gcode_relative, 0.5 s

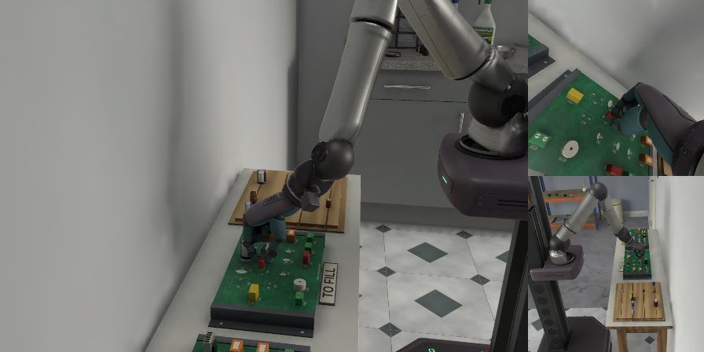R 499 248 44, 4 -1 -100, 100 1 4, 0, tips 15 37 124, 16 58 125, 7 45 63, -10 42 56, -22 42 51. Base. Camera 347 1111 586, 15 -91 -39, -99 -17 -1

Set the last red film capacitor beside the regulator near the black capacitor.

G91 G1 X-0.9 Y-1.1 Z-6.4 A0.4 B-0.1 C-1.0 S0.0
